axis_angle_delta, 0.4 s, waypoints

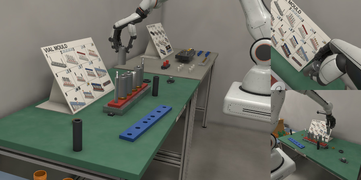R 741 0 221, 3 -1 -100, 96 28 2, 34, tips 21 41 176, 30 95 178, 6 97 178, -17 89 173, -40 92 155. Base. Camera 64 1378 480, 38 -88 -30, -91 -41 5

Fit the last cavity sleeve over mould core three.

position: -9.3 7.4 3.2; rotation: 0.02 0.14 0.99 9.7; gripper: 1.9; thumb: 0.3 2.9 -1.0; index: -0.1 -2.0 -0.6; middle: 0.1 -1.1 -0.4; ring: 0.0 0.0 0.0; little: 0.0 0.0 0.0
base: 0.0 0.0 0.0
